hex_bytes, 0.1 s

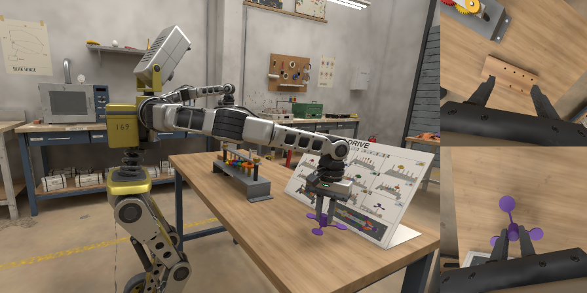R 314 337 598, 1 100 0, -75 1 66, 20. L 49 164 1326, 0 100 0, -67 0 74, 70. Base. Camera 407, 1 22 98, 100 -2 0

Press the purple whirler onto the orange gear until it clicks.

7A08E472B8097FB717FDB8008008008008008005D3800800800
